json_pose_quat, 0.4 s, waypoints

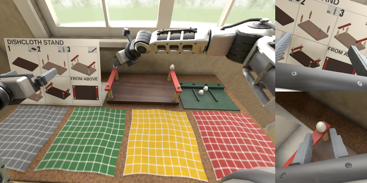R 632 -93 146, 67 37 -64, 49 -87 0, 33. L 507 202 216, 96 -17 -21, -18 -98 0, 110. Base. Head -18 42. Camera 119 -26 407, 71 -23 -67, -31 -95 0
{"right": {"position": [0.632, -0.093, 0.146], "rotation": [0.106, -0.877, -0.230, -0.409], "gripper": 0.033}, "left": {"position": [0.507, 0.202, 0.216], "rotation": [0.055, 0.774, -0.070, 0.627], "gripper": 0.110}, "base": [0.000, 0.000, 0.000], "head": [-0.315, 0.734]}

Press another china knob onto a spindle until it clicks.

{"right": {"position": [0.625, -0.098, 0.148], "rotation": [0.103, -0.879, -0.236, -0.401]}, "left": {"position": [0.507, 0.202, 0.217]}}
